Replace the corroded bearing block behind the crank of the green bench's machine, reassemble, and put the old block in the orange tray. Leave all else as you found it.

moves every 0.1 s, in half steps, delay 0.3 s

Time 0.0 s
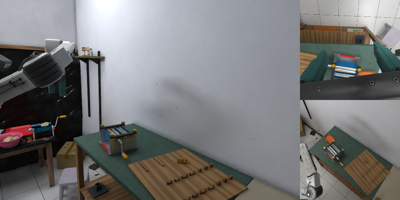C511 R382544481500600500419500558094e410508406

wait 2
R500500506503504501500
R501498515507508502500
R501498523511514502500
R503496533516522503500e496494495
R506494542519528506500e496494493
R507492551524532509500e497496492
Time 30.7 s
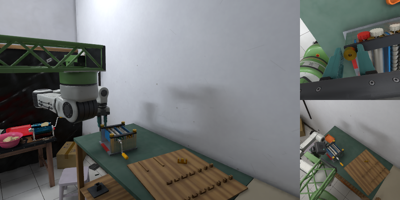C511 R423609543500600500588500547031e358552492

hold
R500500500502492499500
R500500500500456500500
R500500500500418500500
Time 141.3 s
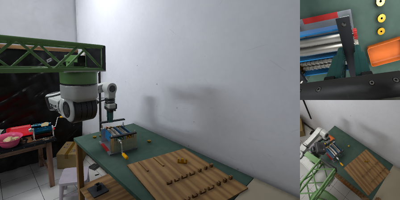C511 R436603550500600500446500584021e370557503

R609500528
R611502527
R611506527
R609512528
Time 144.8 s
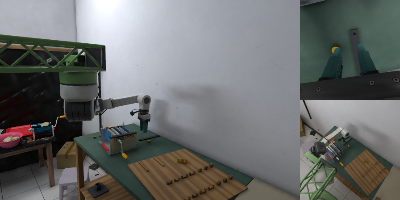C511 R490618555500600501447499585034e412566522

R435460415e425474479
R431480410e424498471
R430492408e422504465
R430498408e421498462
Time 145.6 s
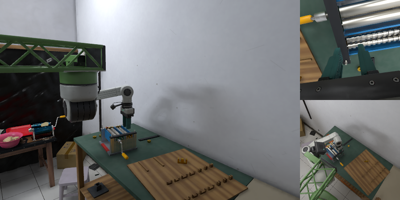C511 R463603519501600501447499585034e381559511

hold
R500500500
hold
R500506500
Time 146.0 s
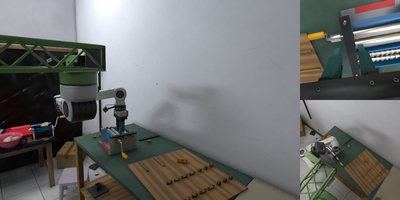C511 R458604512500600500447500585034e377560508

R501516502e497496499
R501524502e497490499
R500526500e493488498
R500524500500498500500e497496499
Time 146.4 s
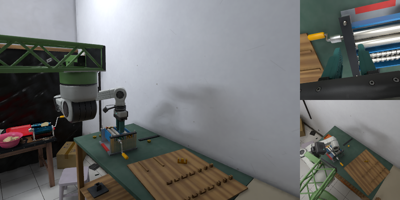C511 R458606512500600500447500585034e377560508

R500520500e499504498
R500516500e499506498
hold
hold
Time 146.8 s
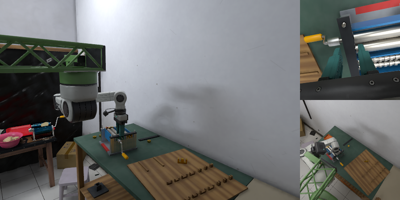C511 R458611513500600500447500584034e376559508

R500498500500500500466
hold
hold
hold
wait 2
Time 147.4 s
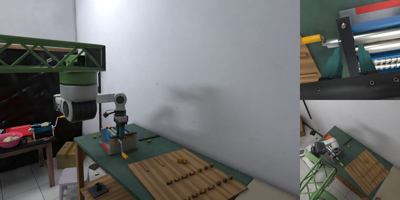C511 R458612513500600500446500584034e376560508

hold
hold
R500498500
R500488500
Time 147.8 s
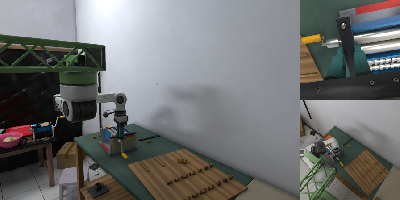C511 R458612513500600500446500584021e376560508

R500476500
R500468500e505502502
R500466500
R499468498e505502502
R499472498e508500504
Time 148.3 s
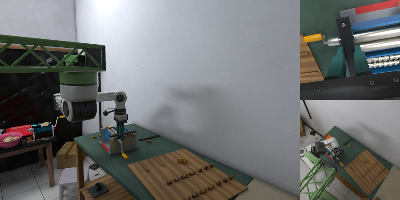C511 R458608513500600500446500584021e377559508

R500484500e505500502
Re500502500
hold
hold
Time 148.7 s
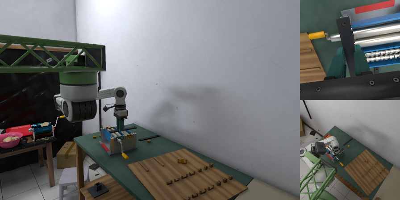C511 R458602513500600500447500584021e377559509

R525500498
R549502496
R578506494
R597514492e595496548
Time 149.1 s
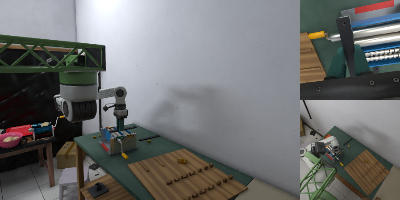C511 R460602513500600500446500584021e379559510

R599538491500502500500e595498541
R588560491e584502530
R578574494e577516520
R575580495e568534513
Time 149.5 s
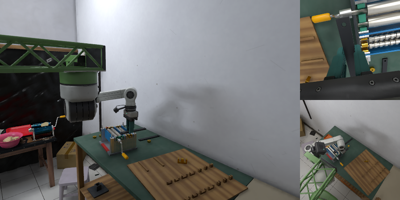C511 R479607511499600500447500585021e398559519

R570584495e570546506
R563584493e566546501
R541578496
R516568499e513552487
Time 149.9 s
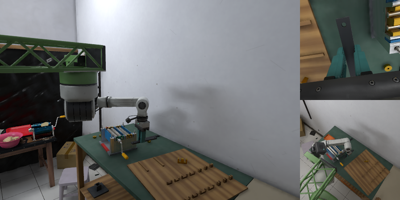C511 R495623510499600500447500585021e414565522

R502548499e498542488
R500528500
R498512501
hold
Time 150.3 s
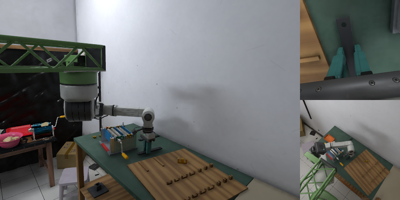C511 R501638509500600500447500585021e419575520

hold
R500502500500500500510
R500502500500500500509
hold
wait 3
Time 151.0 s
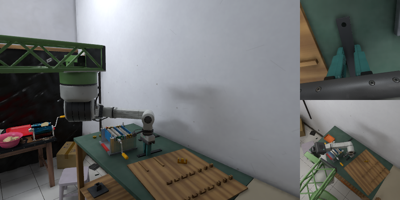C511 R501639509500600500447500585021e419576520

R499494498
R499478498
R498456501500502500479
R487432505500510500500
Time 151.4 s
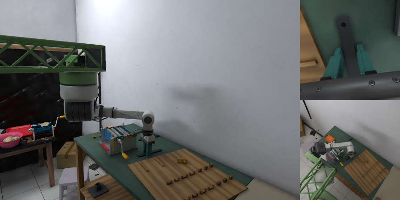C511 R500639509500600500447500585030e419576520

R473412507500518500500
R460406512500528500500e465438508
R451408513500534500500
R446410514498538501500
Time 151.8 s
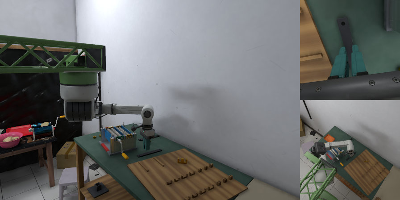C511 R498626510500600500453500588008e416569522

R441418514498544501500e446472491
R426444519500554500500e430498480
R409472525500566500500
R402492528501572502500
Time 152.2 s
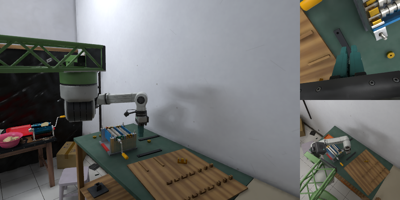C511 R486607513500600500480500598008e405558521

R399500526501572502500
R399504526500574500500
R399504526500574500500e408488443
R402504528500574500500e414474441
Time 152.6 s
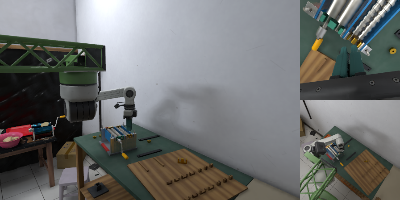C511 R466604519500600500530500595008e385559513

R405504526500570500500e427480441
R426508519500554500500e445494451
R451512513503538501500
R475508507501520502500
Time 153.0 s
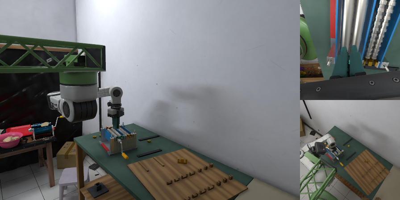C511 R445605524500600500574500567008e367556500

hold
hold
hold
R500516500502500499500
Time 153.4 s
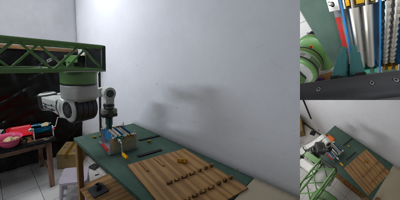C511 R438606526500600500585500553008e362556496

R500532500
R500536500
R500530500
R500516500
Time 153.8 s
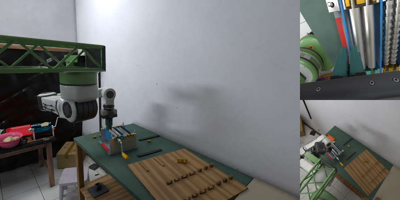C511 R438610526500600501585500553008e362558495

hold
R500500500
R500500500500500500492
hold
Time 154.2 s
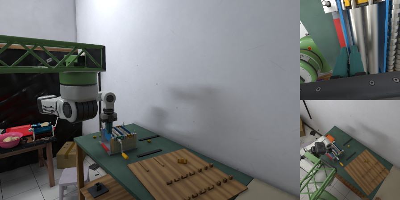C511 R438614526500600501585500553008e362561495

hold
hold
hold
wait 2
Re503526497
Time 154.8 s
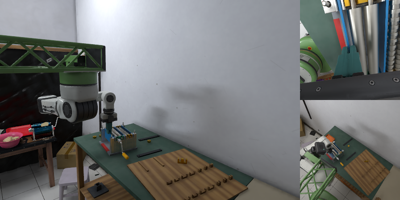C511 R438614526500600501585500553003e362561495

Re507542496
Re506546494
R500486500e503506501
R500470500e496462508
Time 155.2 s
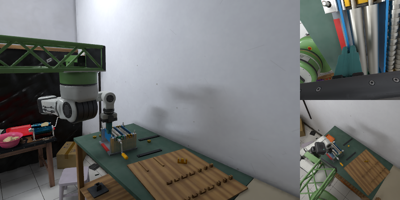C511 R438614526500600500585500553003e363565494

R499456498e493436509
R502448499e494442508
R502428499e501456510
R504408499e506462513
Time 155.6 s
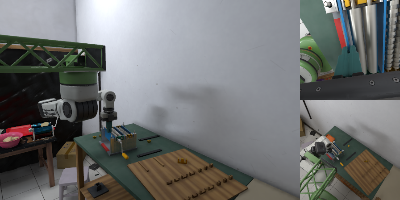C511 R438610526500600501585500553003e362561495

R530422483e529480530
R565456463e557512550
R591488450e574536561
R597504445e589540562
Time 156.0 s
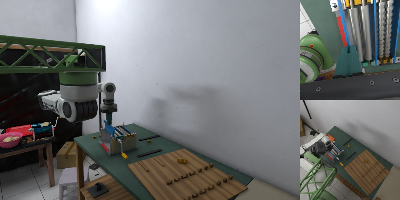C511 R439593526500600501585499553003e365553499

R601514444
R601512444499502498500
R599512445
R599512445e604494543
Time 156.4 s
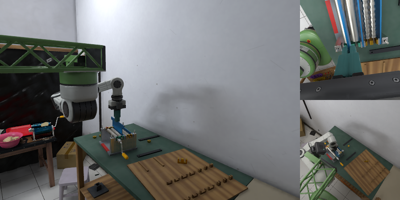C511 R458591515500600501585500553003e383559512

R601514444e610478538
R599514445e616480530
R599516445e615494522
R599516445e617492513
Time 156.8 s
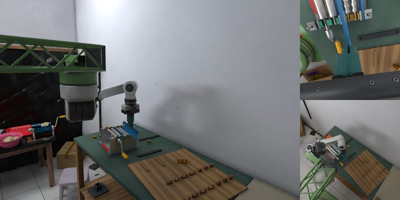C511 R480594503500600501585500552003e406558522

R599518445e616476506
R599518445e618474498
R597518445e613486491
R598518447500502500500
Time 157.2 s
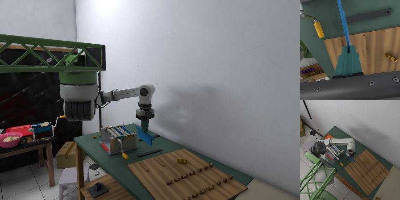C511 R501598492500600500585500552003e431554525

R598518447
R599518445
R599520445e603506460
R599520445e597502456
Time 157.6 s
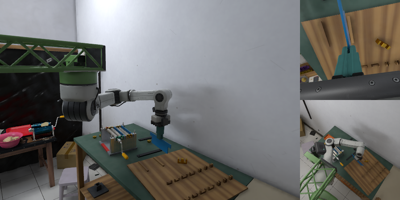C511 R523602480500600501586500552003e456553521

R600518446e596500448
R600518446e589504444
R597518445e588502436
R597520445
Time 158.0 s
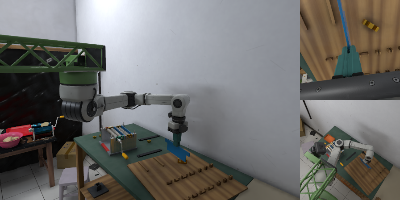C511 R544606468499600501586500552003e478554511

R598518447
R595520450499502498500
R572524463
R543530479
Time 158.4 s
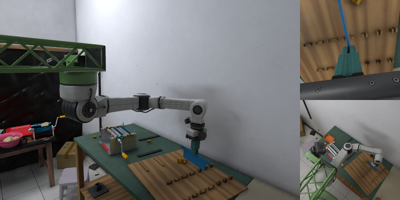C511 R565610456499600501586500552003e497555496

R519524493
hold
R500500500
hold
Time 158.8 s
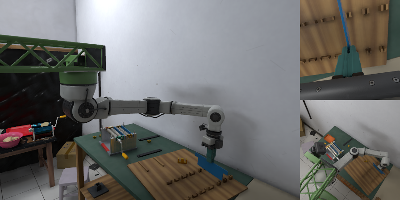C511 R578616449500600500586500551003e505558486

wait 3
R498498501
hold
R500498500
hold
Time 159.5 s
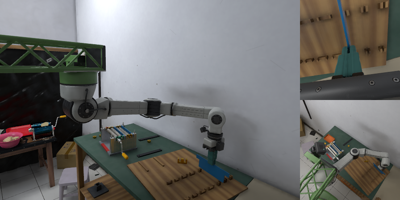C511 R579617449500600500586500551003e505558486

R500498500
R500500500
R503506501
R505510502500498500500
R504510501
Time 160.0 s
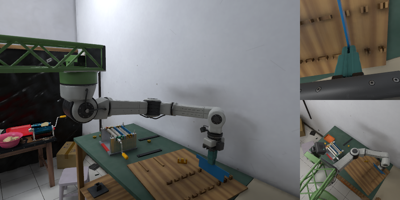C511 R579616450500600500586500551003e505558486

R502508499
R500508500e502496499
R500506500
hold
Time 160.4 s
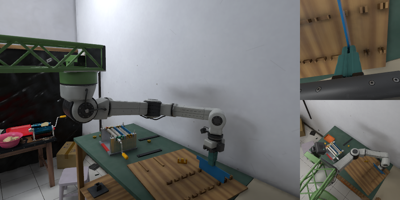C511 R580619450500600500586500552003e505559485

hold
hold
R498508501
R498516501
R500520500
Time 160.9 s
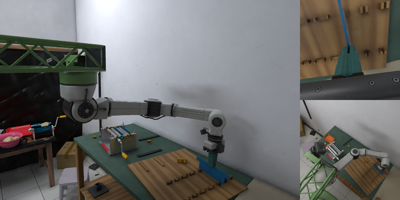C511 R580620450500600500586500552003e505559485

R500518500500500500511
R500512500
hold
hold
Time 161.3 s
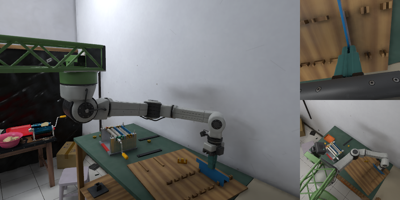C511 R579624450500600500586500552003e505561485

R499496498
R498476501
R491458505500500500521
R462456524501500497500
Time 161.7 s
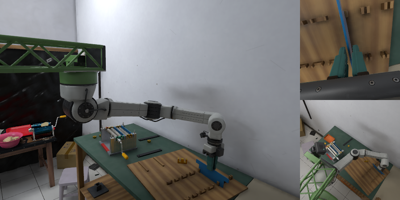C511 R579624450500600500586500552014e505561485

R430466541502500495500e441484575
R411476554504500494500e421486589
R405484556504500494500
R406488558502500495500
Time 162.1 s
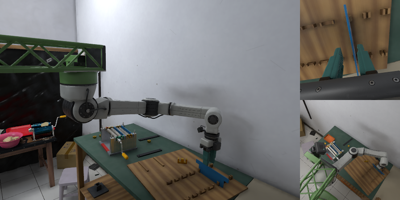C511 R572616455502600501586497552035e498558494

R406488558502500495500
R405488556504500494500e404494560
R404488559504498494500e397488557
R404488560502498495500
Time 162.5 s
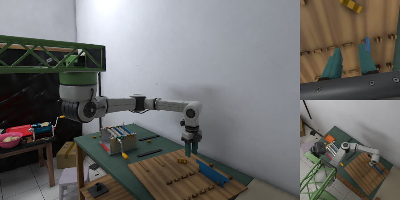C511 R552613466507600504585492552035e479557510

R406488560502500495500
R408488559505500496500
R408488559505500496500e383490528
R408488559502500495500e376488520
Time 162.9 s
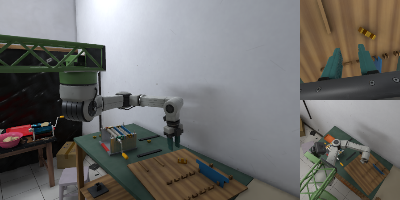C511 R532610479512599507584486552035e456556521

R406488560502500495500e372508508
R408490559502500495500e372516497
R408490559504498494500e375522486
R409488561505498496500e372518479
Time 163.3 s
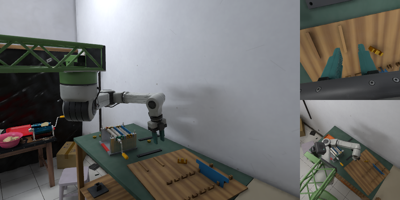C511 R512608492516598510584481551035e430556525

R409488561503500497500
R408490559502500495500
R408490559504500494500
R407490555504500494500
